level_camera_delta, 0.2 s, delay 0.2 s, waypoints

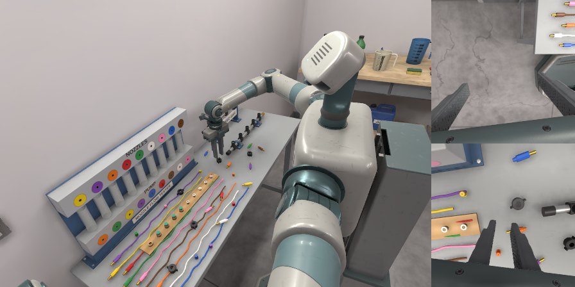R -53 787 1030, 0 100 1, 75 0 66, 28. L -290 616 140, 0 100 0, 40 0 91, 128. Base. Camera 876, -5 57 82, 100 9 0

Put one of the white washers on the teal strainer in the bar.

R441506399500500500500 L500500500500500500500 B500500500
